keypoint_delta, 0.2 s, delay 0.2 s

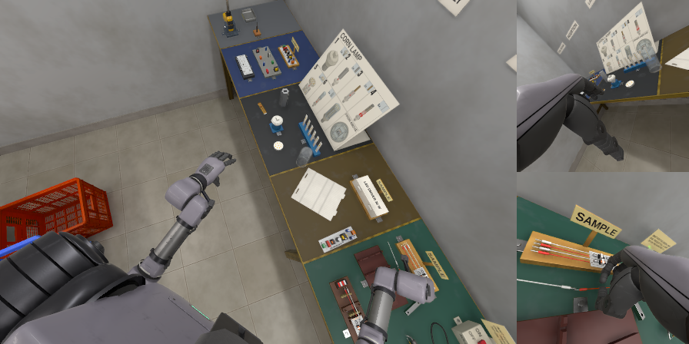R 581 869 -114, 5 100 0, 98 -5 -20, 0, tips 16 35 108, 22 56 109, 5 44 74, -11 40 65, -27 37 59. L -134 725 283, 18 94 29, -49 34 -80, 96, tips 15 12 123, 26 -105 124, 5 -106 125, -16 -106 122, -40 -102 103. Base. Camera 885, 0 93 36, 100 0 0

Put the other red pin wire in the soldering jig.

R506518502487499500487501501t500500501i500502500m500500500r500500501l500500500 L500500500t500500500i500500500m500500500 B500500500
